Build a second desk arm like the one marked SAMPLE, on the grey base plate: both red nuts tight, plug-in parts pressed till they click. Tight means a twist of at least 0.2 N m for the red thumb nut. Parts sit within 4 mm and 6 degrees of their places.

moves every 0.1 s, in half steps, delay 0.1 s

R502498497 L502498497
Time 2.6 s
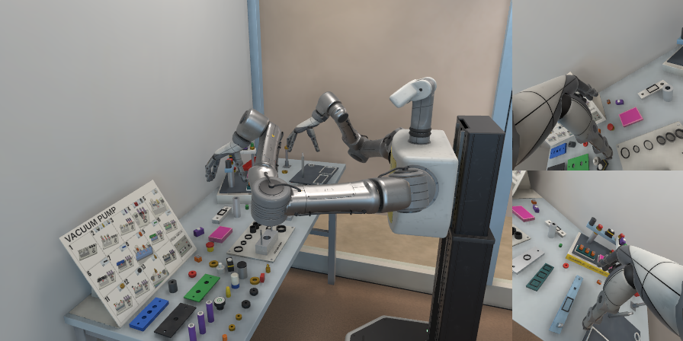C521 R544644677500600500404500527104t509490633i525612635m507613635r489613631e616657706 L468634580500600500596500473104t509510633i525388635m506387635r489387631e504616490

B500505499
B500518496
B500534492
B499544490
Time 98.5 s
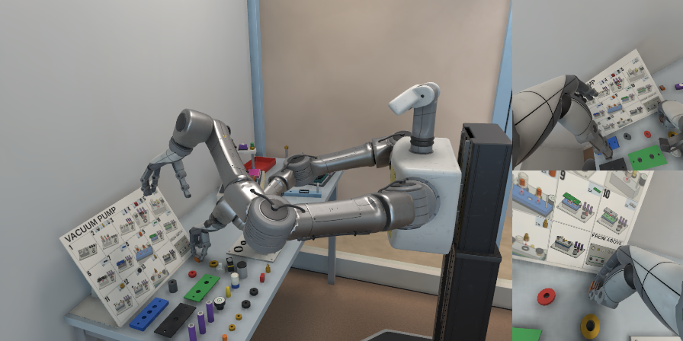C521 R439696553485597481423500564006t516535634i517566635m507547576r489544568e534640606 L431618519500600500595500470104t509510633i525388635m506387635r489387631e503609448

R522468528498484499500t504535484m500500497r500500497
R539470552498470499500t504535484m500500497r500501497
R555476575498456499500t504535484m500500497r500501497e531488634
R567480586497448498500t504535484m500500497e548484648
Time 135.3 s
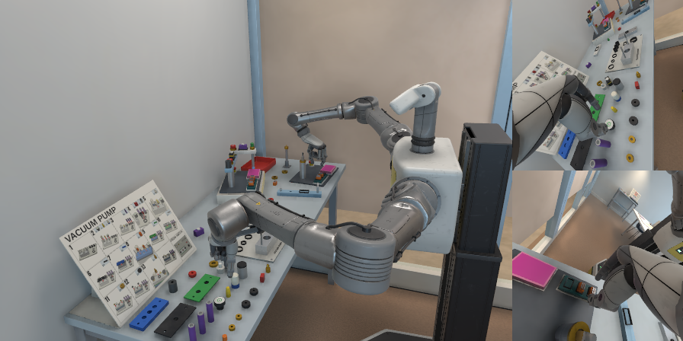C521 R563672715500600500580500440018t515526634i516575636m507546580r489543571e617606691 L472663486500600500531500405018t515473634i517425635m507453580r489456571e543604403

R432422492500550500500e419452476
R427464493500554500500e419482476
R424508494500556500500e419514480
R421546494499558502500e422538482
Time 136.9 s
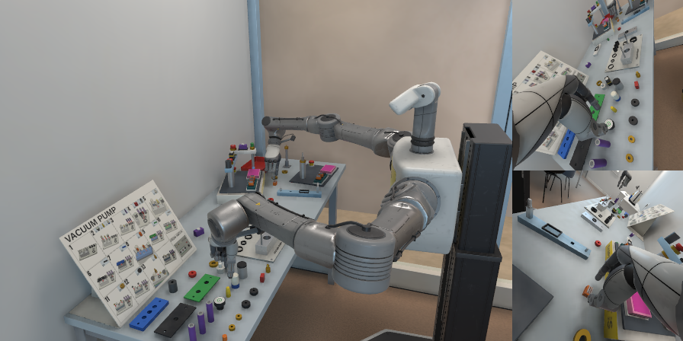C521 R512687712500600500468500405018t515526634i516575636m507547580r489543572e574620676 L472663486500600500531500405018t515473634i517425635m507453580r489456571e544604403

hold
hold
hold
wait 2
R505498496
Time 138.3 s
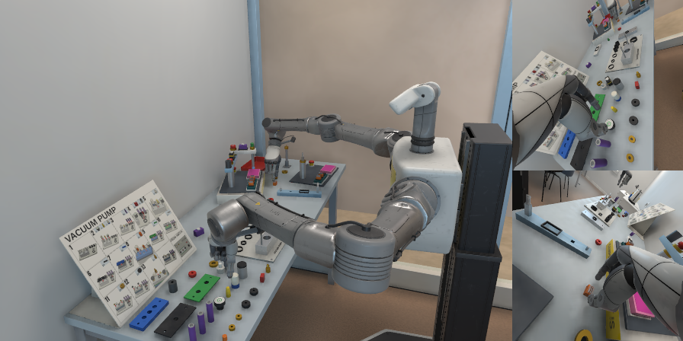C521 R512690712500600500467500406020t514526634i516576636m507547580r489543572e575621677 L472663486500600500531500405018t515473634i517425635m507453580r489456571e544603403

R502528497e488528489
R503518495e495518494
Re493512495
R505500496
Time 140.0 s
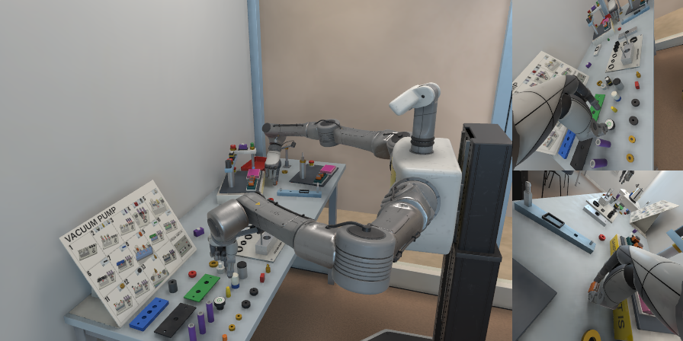C521 R512696712500600500467500406008t516532634i517565635m507547579r489543570e573626676 L472663486500600500531500405018t515473634i517425635m507453580r489456571e544604403

R505484496t504536484i506466482m500500497r500500497
R508470496500498500500t504536484i506465482m500500497r500500497
R523452502502488501500t504535484m500500497r500500497
R539438503501474498500t504535484m500500497r500501497
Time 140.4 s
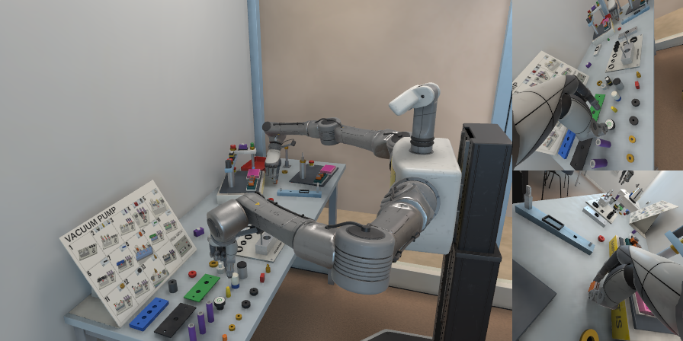C521 R513693712500600500467500405006t516534634i518565635m507547575r489543566e575624677 L472663486500600500531500405018t515473634i517425635m507453580r489456571e544604403

R560426508502460497500t504535484m500500497r500501497
R570420507502452497500t504535484m500500497r500501497e527452514
R578416510503448495500t504535484m500500497
R581414510502446494500t504535484m500501497r500501498
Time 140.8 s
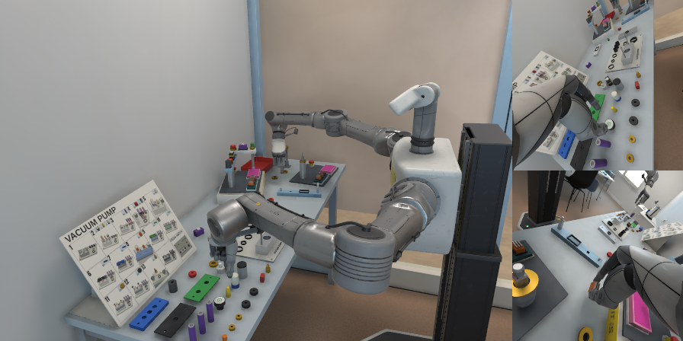C521 R523679714501600502492502400006t516534634i518565635m507547571r489544563e583615681 L472663486500600500531500405018t515473634i517425635m507453580r489456571e544604403

R580414512502446494500t504535484
R577418512502446494500t504535484m500501498r500502499e531448504
R577430512503446495500t504535484m500501499e534434500
R582450511505446493500t504535484e543434501
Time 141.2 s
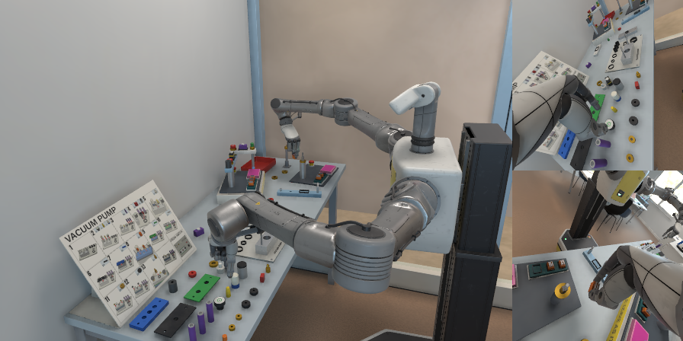C521 R539662717502600506531505405006t516534634i518565635m507548568r489545561e593604685 L472663486500600500531500405018t515473634i517425635m507453580r489456571e543603403

R589490513505444493500t504535484e560462508
R589528516503442495500t504535484e569488514
R580564514504446498500t504535484e563508517
R568584511504454498500t504535484e553518515
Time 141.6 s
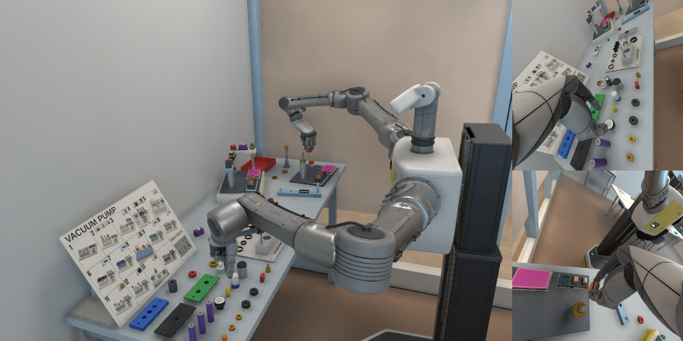C521 R554658720502600510562506422007t516534634i518565635m507549567r489547560e607594687 L472663485500600500531500405018t515473634i517425635m507453580r489456571e543603403

R559590509504460498500t504535484e541520511
R550582508503466499500t504535484
R538568505503474499500t504535484
R529554501503482499500t504535484
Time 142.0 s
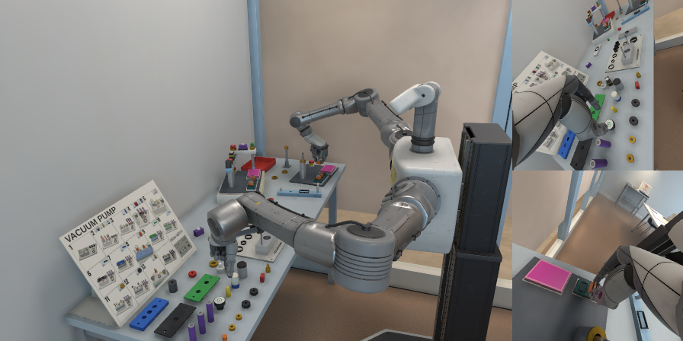C521 R569677723499599513585507448007t516534634i518565635m507549567r489547560e618598689 L472663486500600500531500405018t515473634i517425635m507453580r489456571e543603403

R517536500502490501500t504535484
R507520500t504535484
R501508498t504535484
R501502498t505535484
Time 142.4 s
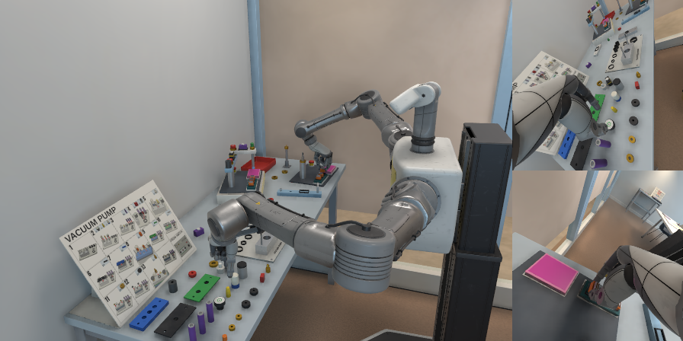C521 R573686723498599513590508456007t516534634i518565635m507549567r489547560e620600690 L472663486500600500531500405018t515473634i517425635m507453580r489456571e543603403

R501500498t505535484
Rt505535484
Rt505535484
Rt505535484
Rt505535484
Rt505535484
Rt505535484
Rt505535484
R500498500t505535484
R499498502t505535484
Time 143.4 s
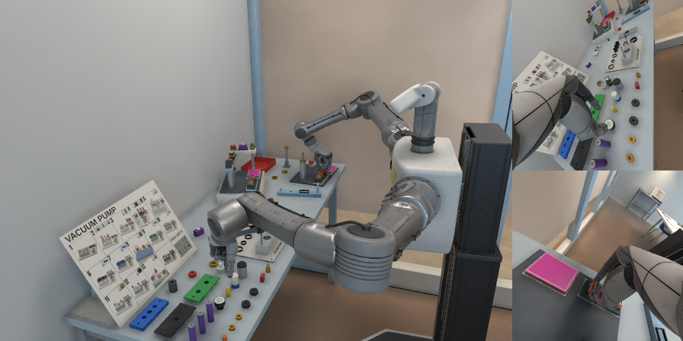C521 R573687723498599514589508456007t516534634i518565635m507549567r489547560e620601690 L472663486500600500531500405018t515473634i517425635m507453580r489456571e543603403

Rt505535484
Rt505535484
Rt505535484
Rt505535484
R503500499500504500500t505535484
R506502502501510503500t505535484
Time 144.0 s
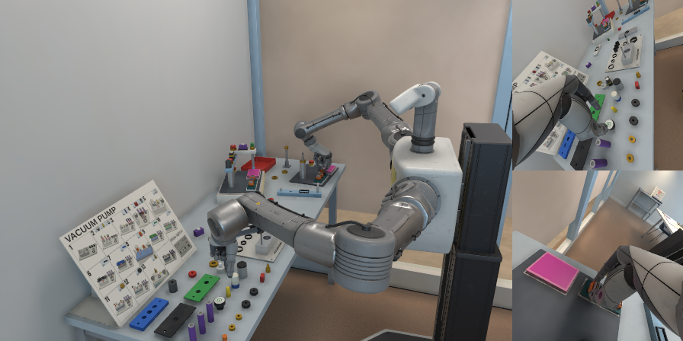C521 R572687724498599514589508456007t516534634i518565635m507549567r489547560e619601690 L472663486500600500531500405018t515473634i517425635m507453580r489456571e543603403

R507504500499512504500t505535484
R506506499t505535484
R502506497t505535484
R501502496t505535484
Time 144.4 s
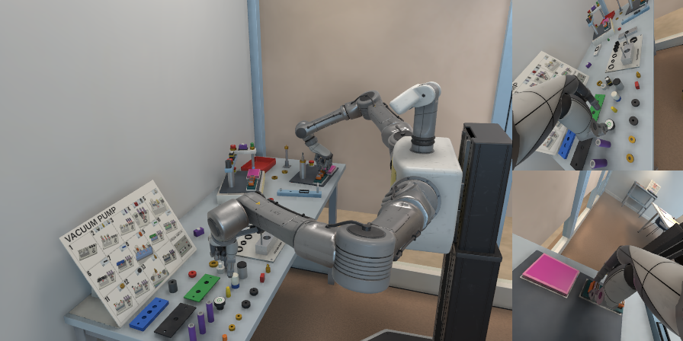C521 R573688724497599513586509450007t516534634i518565635m507549567r489547560e620601690 L472663486500600500531500405018t515473634i517425635m507453580r489456571e543603403

R502498494t505535484
R505498493t505535484
R504498498491500499500t505535484
R501500506476500496500t505535484
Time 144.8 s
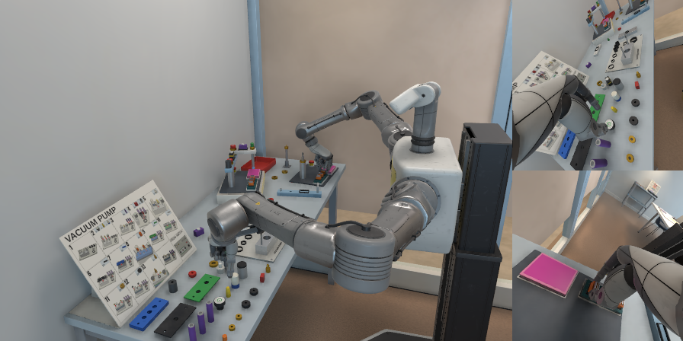C521 R573688723497599513586509450007t516534634i518565635m507549567r489547560e621601690 L472663486500600500531500405018t515473634i517425635m507453580r489456571e543603403

R497504508475500495500t505535484
R498504506485500497500t505535484
R502502501t505535484
R503500499t505535484
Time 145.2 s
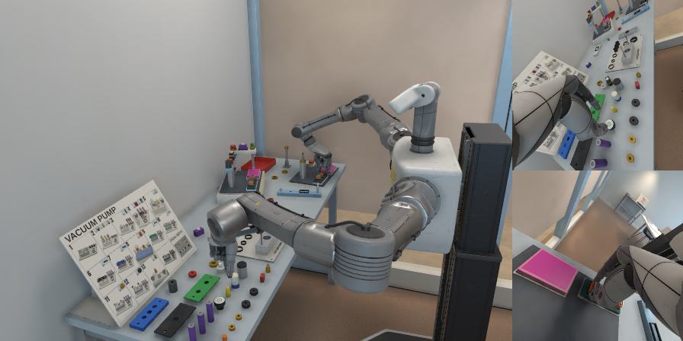C521 R573689724500600499586500450007t516534633i518565635m507549567r489547560e615604690 L472663486500600500531500405018t515473634i517425635m507453580r489456571e543603403

Rt505535484
Rt505535484
Rt505535484
R503502499t505535484
R503506499t505535484
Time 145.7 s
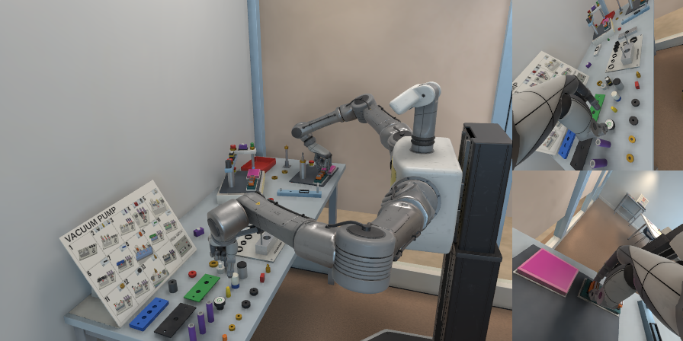C521 R573689724500600499587500450007t516534633i518565635m507549567r489547560e615604690 L472663486500600500531500405018t515473634i517425635m507453580r489456571e543603403

R503510499t506535484
R502514501t506535484
R502518501t506535484e482502497
R502522501t506535484e487506498
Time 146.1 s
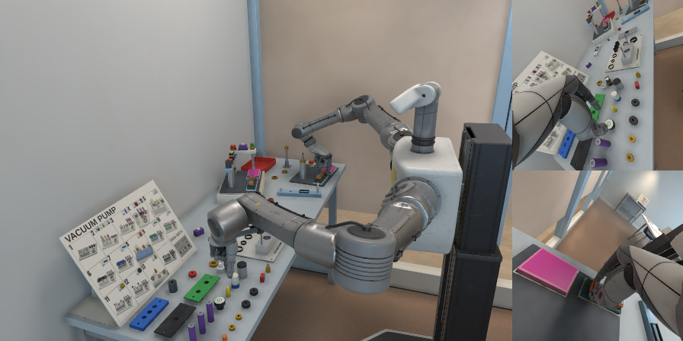C521 R573690724499600499587500450007t516534633i518565635m507549567r489547560e614605690 L472663485500600500531500405018t515473634i517425635m507453580r489456571e543603403

R502522501t504535485
Rt504534485
R502518501t504535485
R502510501t504535485
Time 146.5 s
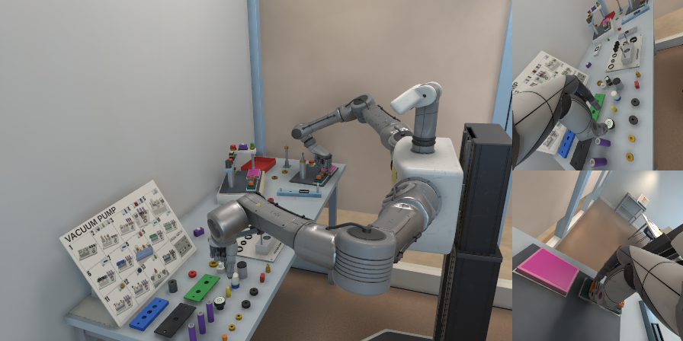C521 R573690724500600500587500450007t516534633i518565635m507549567r489547560e613605690 L472663485500600500531500405018t515473634i517425635m507453580r489456571e543604403

R502504501t504535485
R502498501t504535485
R502496501t504535485
Rt504535485
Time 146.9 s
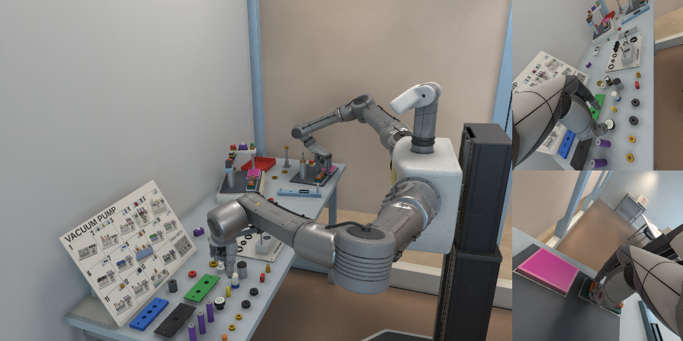C521 R573690724500600499587500450007t516534634i517565635m507549567r489547560e614604690 L472663486500600500531500405018t515473634i517425635m507453580r489456571e543604403

Rt504535485
Rt504535485
Rt504535485
Rt502518494i503481493
Rt500500499i500499500
Rt500499500i500501500
hold
Rt500499500i500500499
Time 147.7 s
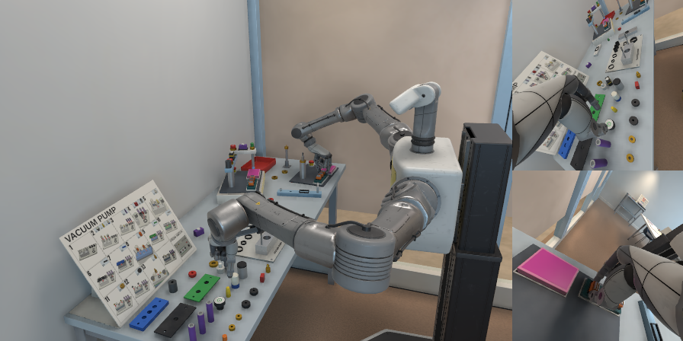C521 R573690724500600499587500450010t516532633i517567636m507549567r489547560e614604690 L472663486500600500531500405018t515473634i517425635m507453580r489456571e543603403

hold
Rt500496500i500504500m500500501
Rt499495500i499507500m500500502r500498505
Rm500498508r500497507
Ri499503500m500498508r500497507
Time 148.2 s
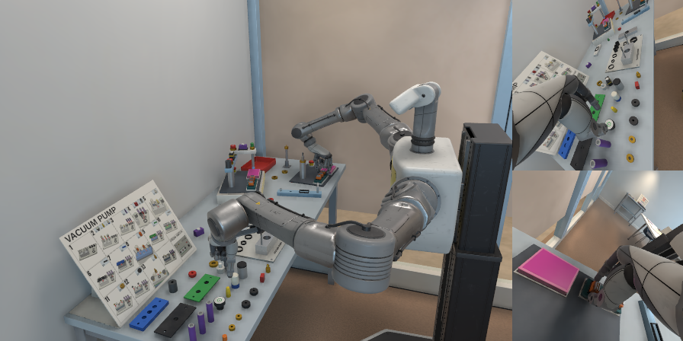C521 R573690724500600499586500450017t515528634i517573635m507549569r489545563e614604690 L472663486500600500531500405018t515473634i517425635m507453580r489456571e543603403

R501492498m500499508r500499506
R501480498m500500505
R502466497m500500502
R504454498t500500501m500500502r500500501
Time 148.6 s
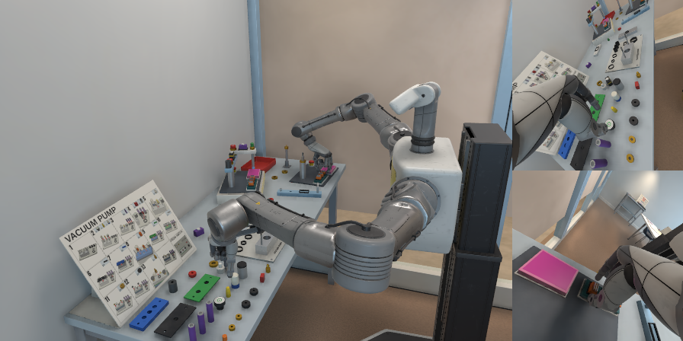C521 R573687724499600499586500450018t515526634i516575635m507547579r489543570e615604690 L472663486500600500531500405018t515473634i517425635m507453580r489456571e543603403

R501456498
R501468498
R501482498
hold
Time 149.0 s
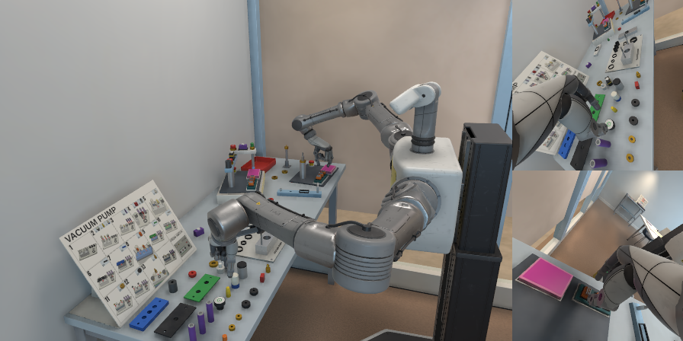C521 R573680724499600499587500450018t515526635i516575635m507547580r489543571e617601690 L472663486500600500531500405018t515473634i517425635m507453580r489456571e543603403

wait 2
Rt500499500i500501500m499500501
Rt499492501i501511502m499501510
Rt496479501i503522502m498515537
Rt495469499i507530500m498539550
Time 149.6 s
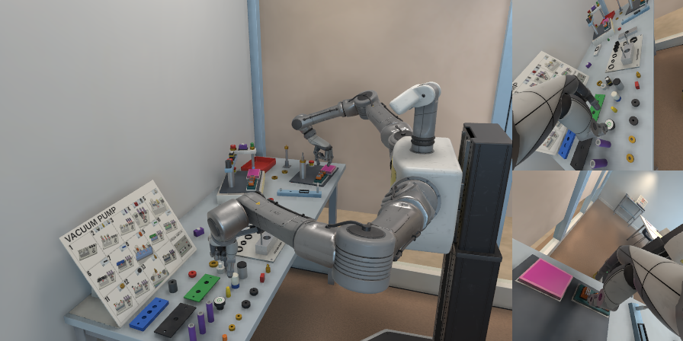C521 R573679724500600499586500450022t514525635i517579636m506546583r489543571e617600690 L472663486500600500531500405018t515473634i517425635m507453580r489456571e543603403

Rt496473498i504523498m500562541
Rt497483497i506514497m502545518
Rm502527502
Ri503503499m501511499
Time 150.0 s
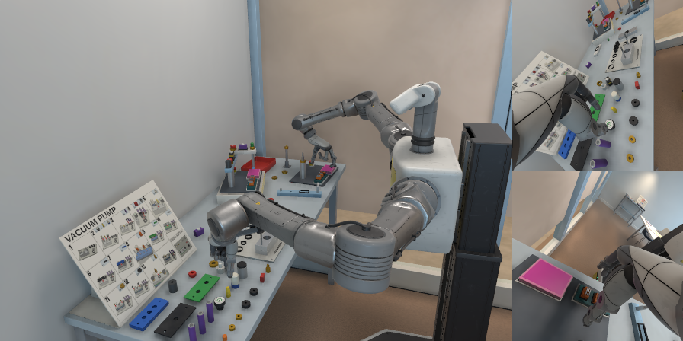C521 R573679724500600499586500450098t509492634i523609636m506602636r489543571e617600690 L472663486500600500531500405018t515473634i517425635m507453580r489456571e543603403

hold
hold
R498486496500502500500t501506501i500500499m500494500
R494472491500506500500t501510501i500496499m500490500
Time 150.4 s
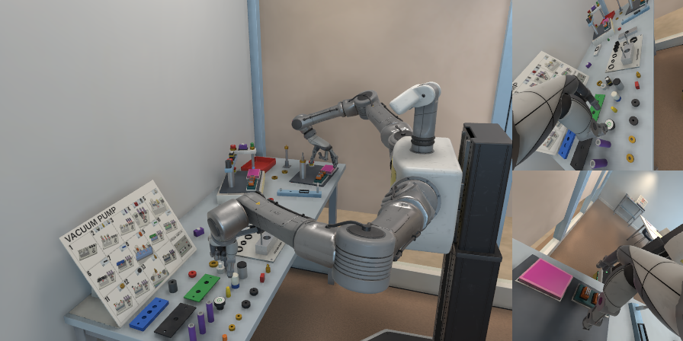C521 R573679724500600499586500450104t509490633i525609636m507613635r489543571e617600690 L472663486500600500531500405018t515473634i517425635m507453580r489456571e543603403

R487448484500512500500t502512500i500494499m500488500e495480494
R482430477500518500500t502511500i500494499m500489500e493474493
R473412469500524500500t502510500i501493499m500489500e491472492
R466412462500530500500t502510500i500491500m500489500e486474493
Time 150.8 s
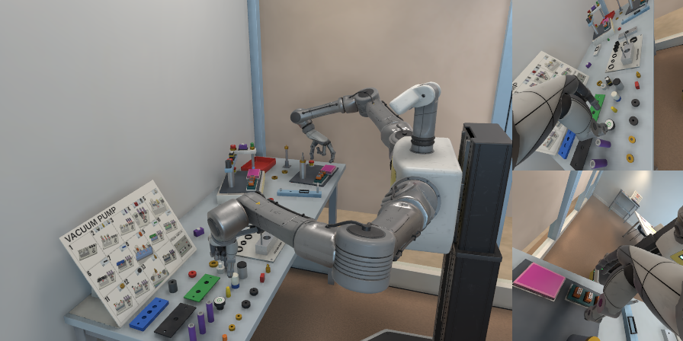C521 R570670721499600500582500443082t511503634i525602635m507600635r489543571e617597689 L472663486500600500531500405018t515473634i517425635m507453580r489456571e543603403

R452440450500538500500t502511500i500490500m500489500
R442476440498546499500t502511500i500490500m500489500
R439516438498552499500t501503500i500489500m500495500
R440542439498554499500t500502500i500495500m500496500
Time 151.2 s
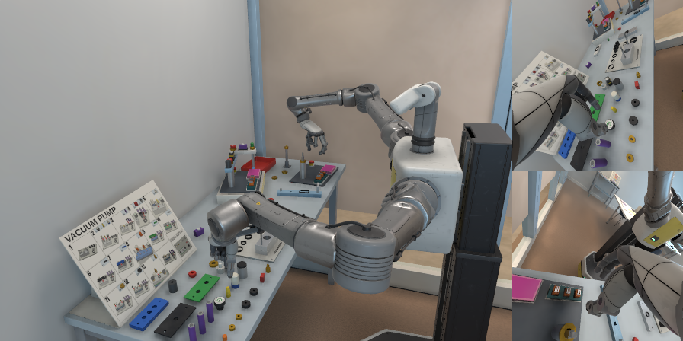C521 R561657711500600501564501423056t513516634i525590635m507586635r489543571e615593687 L472663486500600500531500405018t515473634i517425635m507453580r489456571e543603403

R443558438499554502500t500502500i500495500e477512501
R442564436499554502500t500503500i500499500m500498500e480512501
R440564436499554502500t501514498i500493499m500493498r500501498e480516501
R440564436499552502500t500501500i500499500m500500501r500500501e483516500
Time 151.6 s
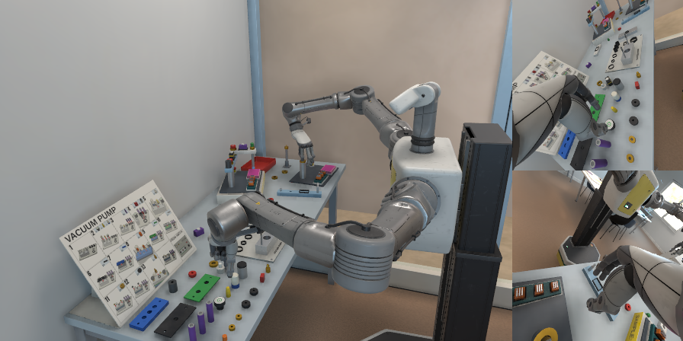C521 R548668699501600501531500405047t513519634i525583635m507582635r489543571e611594687 L472663486500600500531500405018t515473634i517425635m507453580r489456571e543603403

R443562438498550503500r500500501e484516501
R448556445499546504500m500504501e487514501
R459548454501538503500e486512500
R467536463499530502500
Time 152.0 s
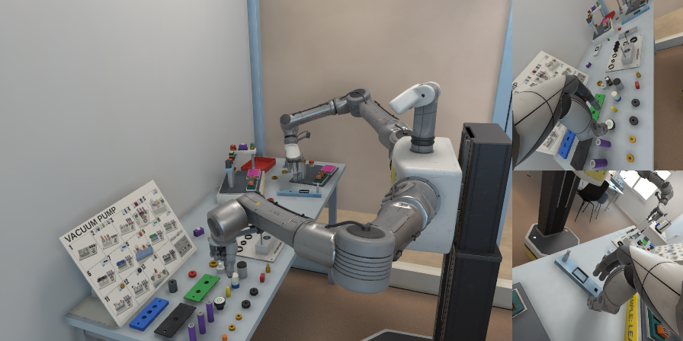C521 R535681687501600500495500400044t514521634i525582635m507581636r489543571e607597687 L472663486500600500531500405018t515473634i517425635m507453580r489456571e543603403

R478524475499520502500
R490516486501512503500
R497508493501506503500
hold
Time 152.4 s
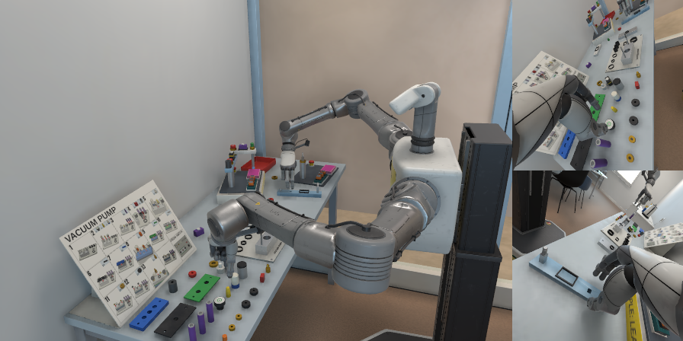C521 R530687681501600500480500402046t514520634i525582635m507582635r489543571e606598687 L472663486500600500531500405018t515473634i517425635m507453580r489456571e543603403

R501500498
hold
hold
hold
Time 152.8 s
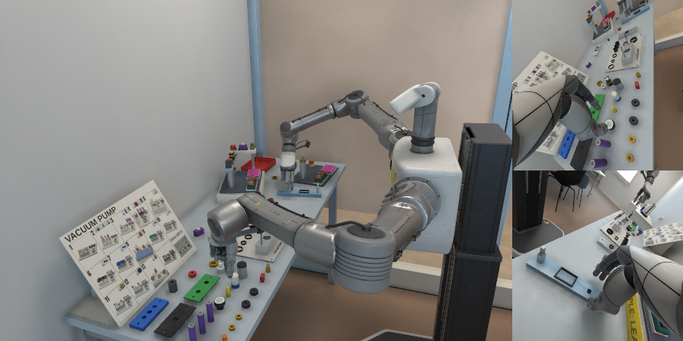C521 R530687680501600500479500402046t514520634i525582635m507582635r489543571e606598687 L472663486500600500531500405018t515473634i517425635m507453580r489456571e543603403

R502496501500508500500
R502496501500518500500
R503494499500532500500
R502492497499544502500
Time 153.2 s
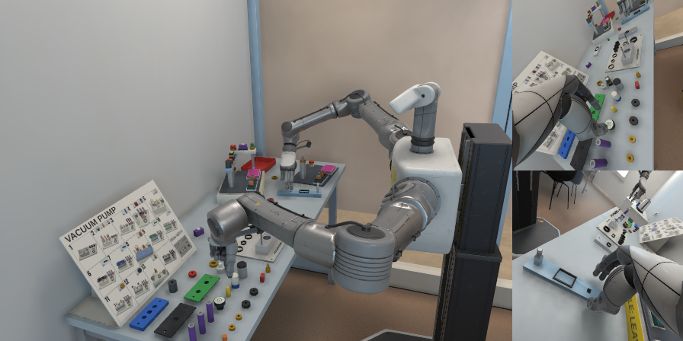C521 R530687681501600500470500405046t514520634i525582635m507582635r489543571e608598688 L472663486500600500531500405018t515473634i517425635m507453580r489456571e543603403

R501488498501554503500e543476501
R503486499502560501500
R503486499500562500500
R503488499499564502500
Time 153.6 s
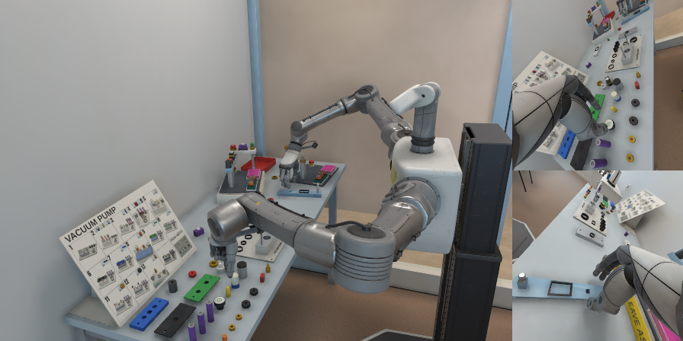C521 R530685681501600500435501424046t514520634i525582635m507582635r489543571e617594688 L472663486500600500531500405018t515473634i517425635m507453580r489456571e543603403

R502490501501564503500
R503492499502562501500
R501496498502558501500
R499496497501552503500e521492498
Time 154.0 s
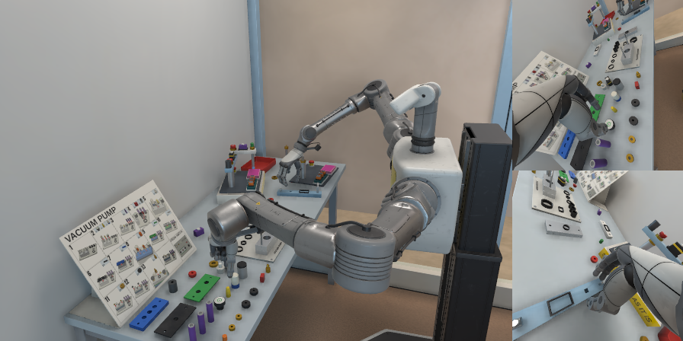C521 R530684681502600500408501460046t514520634i525582635m507582635r489543571e626589687 L472663486500600500531500405018t515473634i517425635m507453580r489456571e543604403

R501498496501550503500e528516505
R503500495501552503500e532536510
R502498497501554503500
R503498499501558503500
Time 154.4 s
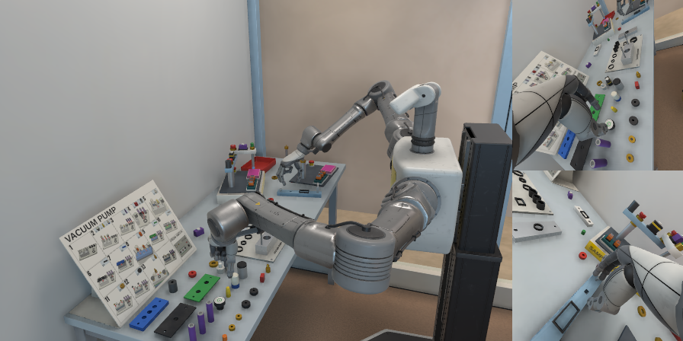C521 R530684680501600500400501497046t514520634i525582635m507582635r489543571e632591687 L472663486500600500531500405018t515473634i517425635m507453580r489456571e543604403

R500498500501562503500
R500498500502564501500
R500498500502564501500
R501498498500562500500
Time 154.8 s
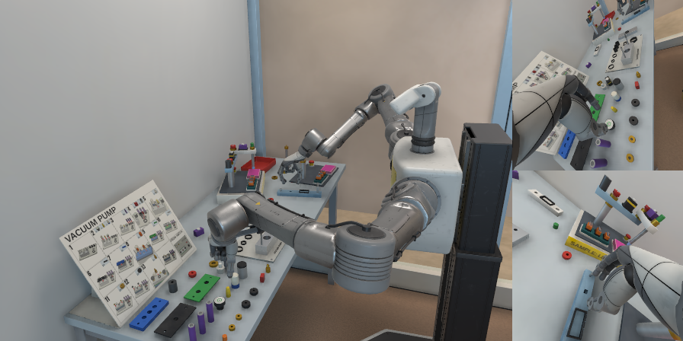C521 R530683681501600500408500540046t514520634i525582635m507582635r489543571e633595689 L472663486500600500531500405018t515473634i517425635m507453580r489456571e543604403

R501500498500562500500
R501500498500564500500
R501502498501564498500
R501504498501562498500
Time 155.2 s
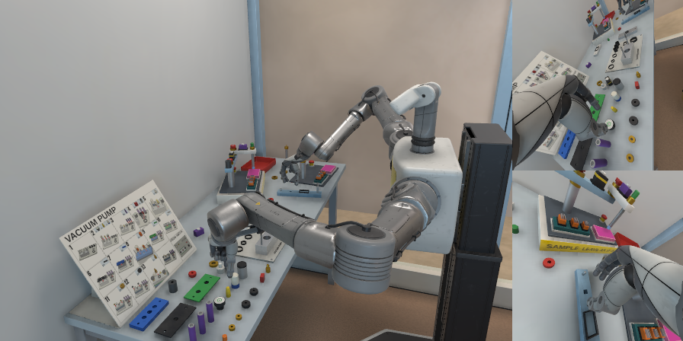C521 R529683681499600499436500577046t514520634i525582635m507582635r489543571e625596689 L472663486500600500531500405018t515473634i517425635m507453580r489456571e543604403

R501506498501562498500
R501508498501564498500e426500490
R503510499501562498500e424498486
R503508499501560496500
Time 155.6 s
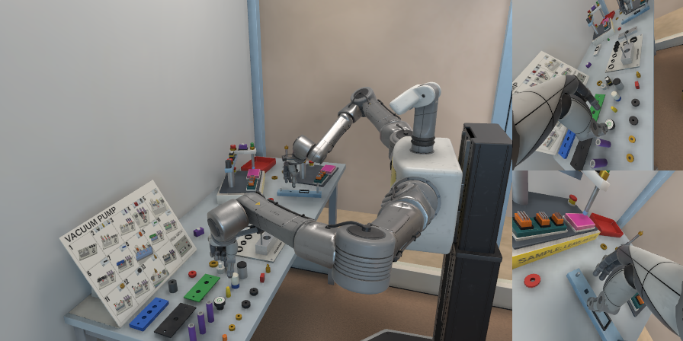C521 R529685681499600500470500595046t514520634i525582635m507582635r489543571e613597688 L472663486500600500531500405018t515473634i517425635m507453580r489456571e543604403

R501508498499554497500
R501506498499544497500
R501504498499534497500
R503502499501522498500
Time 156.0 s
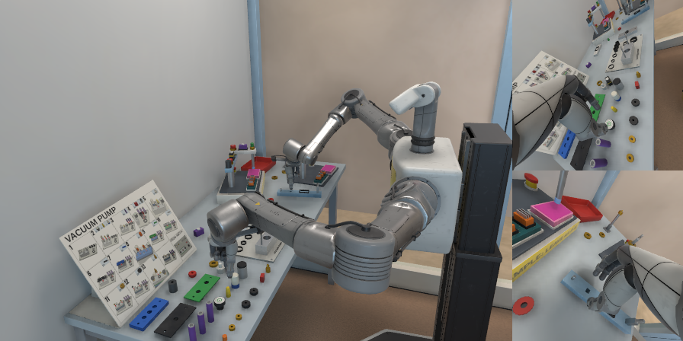C521 R529687681500600500511500599046t514520634i525582635m507582635r489543571e602597686 L472663486500600500531500405018t515473634i517425635m507453580r489456571e543603403

R503502499501514498500
R503500499501508498500
hold
hold
